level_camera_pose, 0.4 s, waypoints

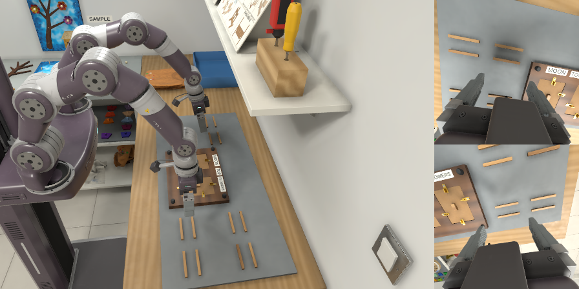R -66 761 676, 1 100 -1, 15 -1 -99, 94. L -40 801 1149, 17 99 2, 17 -1 -99, 94. Base. Camera 1709, 2 62 78, 100 -3 0
R483690419501600499515499401094 L490700537517599502517499401094 B500500500

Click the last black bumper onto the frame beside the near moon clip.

done
